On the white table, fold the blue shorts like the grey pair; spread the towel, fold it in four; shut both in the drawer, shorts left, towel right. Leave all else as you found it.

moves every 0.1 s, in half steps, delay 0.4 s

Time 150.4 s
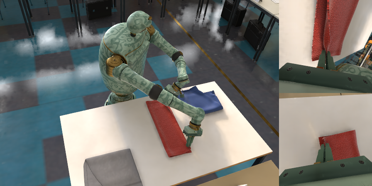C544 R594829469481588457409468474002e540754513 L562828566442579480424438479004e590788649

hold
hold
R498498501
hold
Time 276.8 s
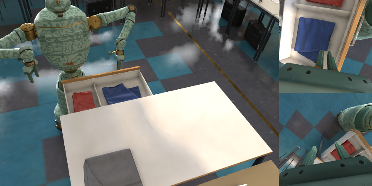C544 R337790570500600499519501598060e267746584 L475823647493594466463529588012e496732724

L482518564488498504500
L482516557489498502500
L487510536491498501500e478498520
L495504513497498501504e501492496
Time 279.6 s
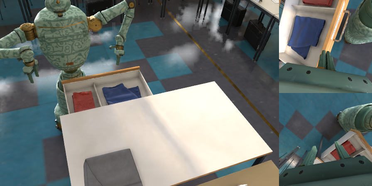C544 R337790570500600499519501598060e267746584 L471830670490587452459541582000e495715716

L499560502
L502556501
L503546497
L503534492
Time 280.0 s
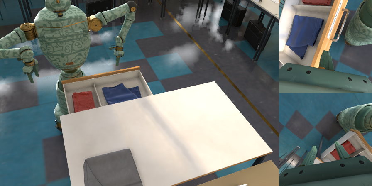C544 R337790571500600499519501598060e267746585 L470837673489584447457545579000e498723716

L503524492
L501512496
L500504500
hold
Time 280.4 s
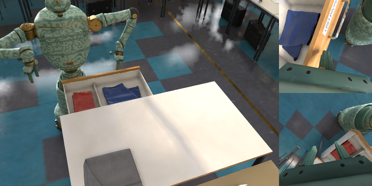C544 R337790570500600499519501598060e267746585 L470849673489584447457544579000e501736715

hold
hold
L501500498
L502500494
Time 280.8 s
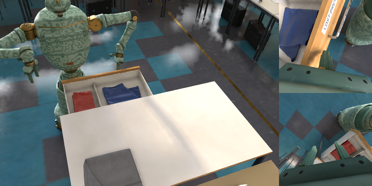C544 R337790570500600499519501598060e267746585 L470852672490584447457544579000e501739714

L503500491
L506498489
L506498489498500499500
L504498489
L501500490
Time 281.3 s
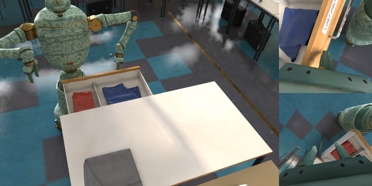C544 R337790570500600499519501598060e267746585 L471853671490584447457544579000e501740714

L503500491
L504500489
L505500487
L505500485
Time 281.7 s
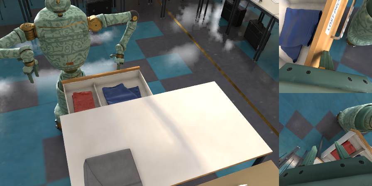C544 R337790570500600499519501598060e267746585 L472852669490584446457545578000e501740714

L505500487
L503500491
L503500492
hold
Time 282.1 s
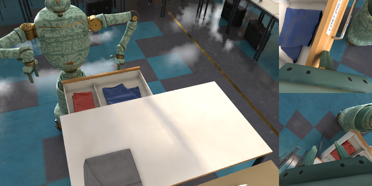C544 R337790570500600499519501598060e267746585 L472852667490584447457545579000e501740714

hold
hold
L503500492
L505500485
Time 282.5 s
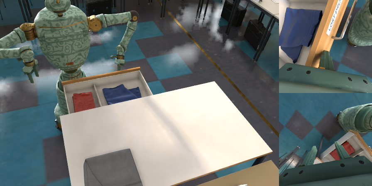C544 R337790570500600499519501598060e267746585 L473852665490584447457545579000e501740713

L509500475
L511500470
L513498464498502499500
L514498460
L515498457
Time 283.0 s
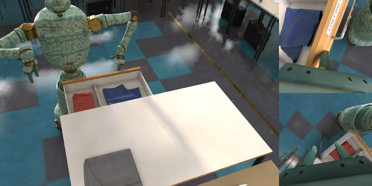C544 R337790570500600499519501598060e267746585 L473853664490584447457545579000e501740713

L515498458
L513498458
L513498458
L513498458
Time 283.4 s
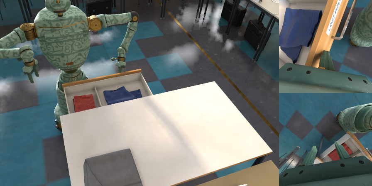C544 R337790570500600499519501598060e267746585 L476853658489584447458545579000e502742712

L513498458
L513498456
L513498456
L513496458
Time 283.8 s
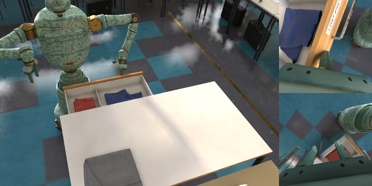C544 R337790570500600499519501598060e267746585 L479853649490584447458545579000e502744711

L513498458
L513498456
L515498457
L515498457
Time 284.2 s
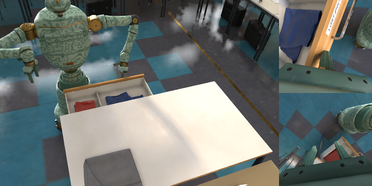C544 R337790570500600499519501598060e267746585 L481853641490584447458545579000e503748709

L515498457
L513496456
L513496458
L515496458
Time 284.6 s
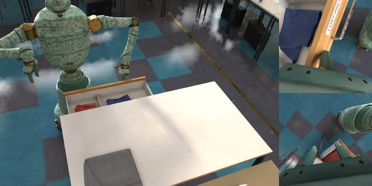C544 R337790570500600499519501598060e267746585 L484853633490584447457544579000e503752708

L515498458
L515498458
L515498458
L515498458498502499500
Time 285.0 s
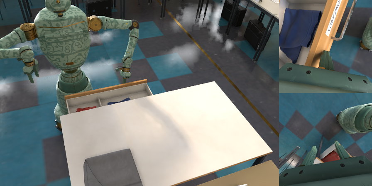C544 R337790570500600499519501598060e267746585 L487853624490584447457544579000e503757705

L514498460
L514498460
L514498460
L514500460
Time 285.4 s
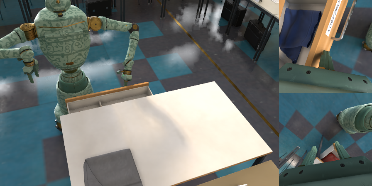C544 R337790570500600499519501598060e267746585 L490853616490584447457544579000e503761702

L515500458
L515500458
L512498460
L512498460
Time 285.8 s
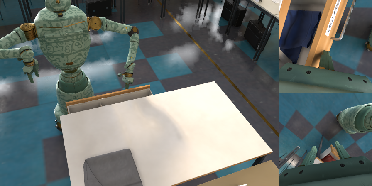C544 R337790570500600499519501598060e267746585 L493853608489584447458544579000e502766697

L512498460
L514498460
L514498460
L515498458
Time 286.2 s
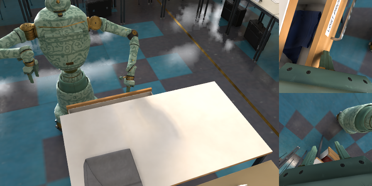C544 R337790570500600499519501598060e267746585 L496853600489584447458545579000e501770691

L512498460
L511498463
L509498467
L509498475
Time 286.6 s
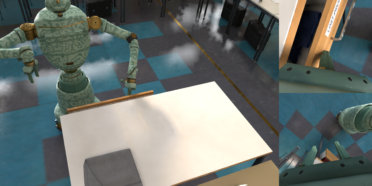C544 R337790570500600499519501598060e267746585 L498853591489584447458544579000e500774685

L506498483
hold
hold
hold
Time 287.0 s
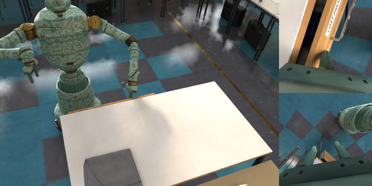C544 R337790570500600499519501598060e267746585 L501853584489584447458544579000e498777679

L501498498
L501498496
L502498494
L503498492
L503498492
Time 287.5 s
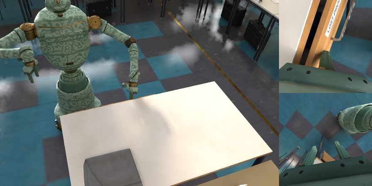C544 R337790570500600499519501598060e267746585 L502853582489584447458545579000e498778677

L503498492
L502498494
L503498492
L503498492
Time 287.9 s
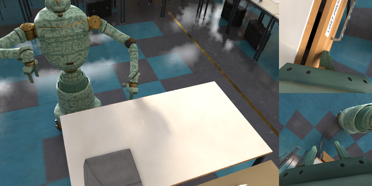C544 R337790570500600499519501598060e267746585 L502853581489584447458545579000e497778676

L503498492
L500498494
L501498492
L501498492
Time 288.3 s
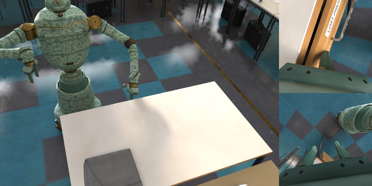C544 R337790570500600499519501598060e267746585 L503853579489584447458544579000e497778675

L503498492
L502498494
L501498492
L501498492
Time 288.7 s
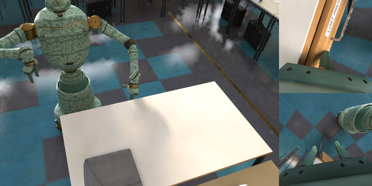C544 R337790570500600499519501598060e267746585 L503853578489584447458544579000e496779673

L501498492
L500498494
L501498492
L501498492498500499500
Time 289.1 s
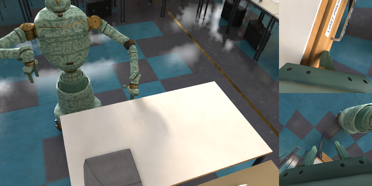C544 R337790570500600499519501598060e267746585 L504853577489584447458544579000e496779672

L501498492
L500498494
L501498492
L501498492
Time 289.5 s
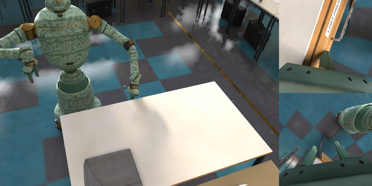C544 R337790570500600499519501598060e267746585 L504853575489584447458545579000e495780670

L501498492
L501498492
L501498490
L500500500500500500500
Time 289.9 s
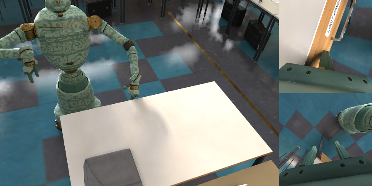C544 R337790570500600499519501598060e267746585 L505853574490584447458545579000e495780669

hold
L498500499498500499500
hold
hold
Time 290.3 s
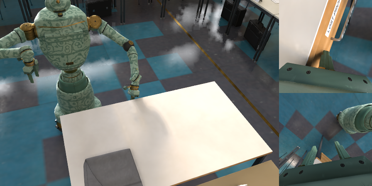C544 R337790571500600499519501598060e267746585 L505853574489584447458544579000e494780668

hold
L495498507498500499500
L493498519
L491498537
L489494549500500500510
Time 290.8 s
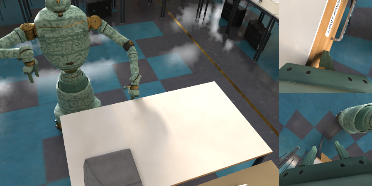C544 R337790570500600499519501598060e267746585 L505853574490584447458544579000e495780669

L485490554502500501506
L483486555504500501514
L481480555506500500500
L481472553511498500511
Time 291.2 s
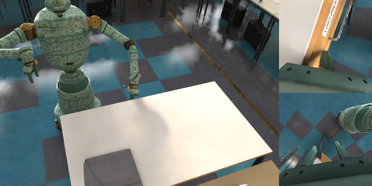C544 R337790570500600499519501598060e267746585 L503852577490584446458545578000e496779673

L480464550513498498500
L480456546513498498511
L480450544513498498500
L478446543513498498511
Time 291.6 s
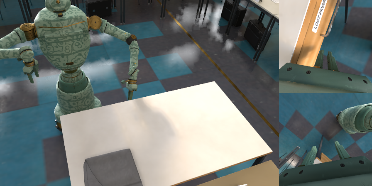C544 R337790570500600499519501598060e267746585 L500849588490585448457544579014e500774683

L477446541515500499500
L479444537516500497509
L479446535516496497500
L477448534516494497509
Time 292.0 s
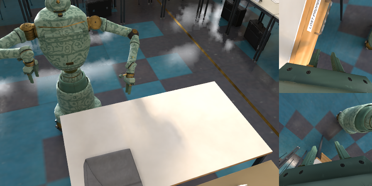C544 R337790570500600499519501598060e267746585 L496841598493589456456537582036e503765690

L475448534515494499500
L476448532516492497508
L477446530516492497500
L477446528518492498508
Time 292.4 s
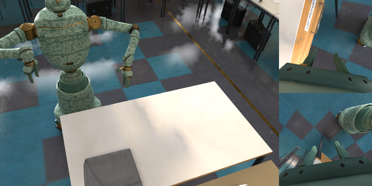C544 R337790570500600499519501598060e267746585 L492829606496594465456530585056e504758695

L476444527518492498500
L474444525516492497506
L478448522516492497500
L479454518513494498503
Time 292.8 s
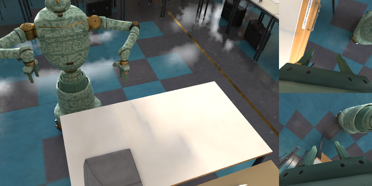C544 R337790570500600499519501598060e267746585 L486819613499597475451522585073e505754696

L483466513511496500500
L488476509507496498500
L494486504504498499500
hold
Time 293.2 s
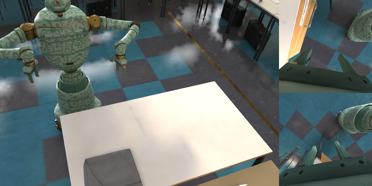C544 R337790570500600499519501598060e267746585 L481807618502599486447513583087e505752694

L500498500
hold
hold
hold
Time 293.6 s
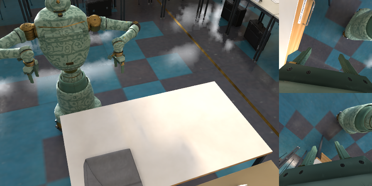C544 R337790570500600499519501598060e267746585 L479802620503600491444510583090e505752692

hold
hold
hold
hold
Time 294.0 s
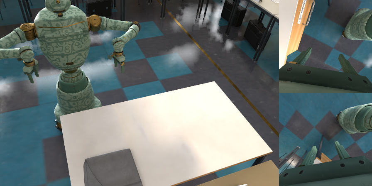C544 R337790570500600499519501598060e267746585 L479802620503600491444509583090e505752692

hold
hold
hold
hold
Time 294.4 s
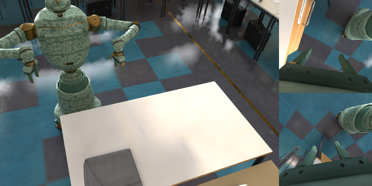C544 R337790570500600499519501598060e267746585 L479802620503600491444509583090e505752692

done
